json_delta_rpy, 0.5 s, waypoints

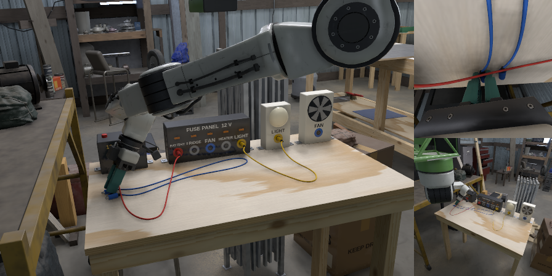R 853 393 838, -13 49 -86, -97 -25 1, 14. Base. Camera -174 363 1318, 91 -23 -33, -26 -96 -5

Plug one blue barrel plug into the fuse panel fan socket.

{"arm": {"position": {"x": -4.2, "y": 18.0, "z": 18.6}, "grip": 0.00}, "base": {"forward": 0.2, "left": 0.0, "turn_left": 0.0}}
